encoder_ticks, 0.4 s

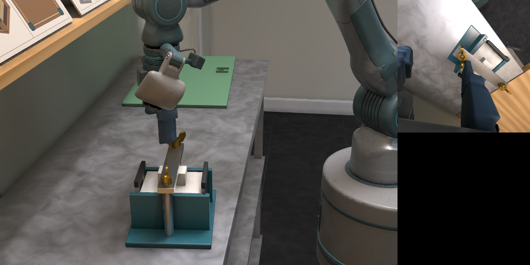R joints -56 26 76 0 79 12, 361 484 147, 0 -1 -100, -69 72 -1, 90. Torso joints 16. Base. Camera -118 1297 574, 41 -81 -41, -90 -44 -2
1413,2339,2907,2044,2952,2184,90,16,0,0,2048

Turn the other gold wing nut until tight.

1451,2292,2979,2046,2925,2033,90,16,0,0,2048
